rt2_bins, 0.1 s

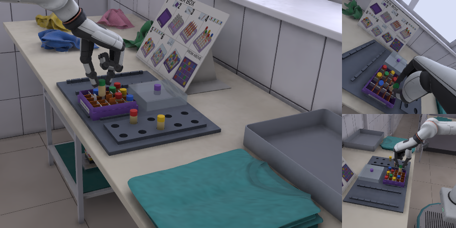R 552 50 977, 1 0 -100, 100 1 1, 6, tips 21 45 177, 23 83 179, 9 62 98, -14 58 87, -31 57 79. Base. Camera 138 -1096 1460, 44 79 -43, 88 -47 5

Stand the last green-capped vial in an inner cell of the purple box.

0 128 128 124 128 128 128 255 128 128 128 128 128 128 128 128 128 128 128 128 128 128 128 128 128 128
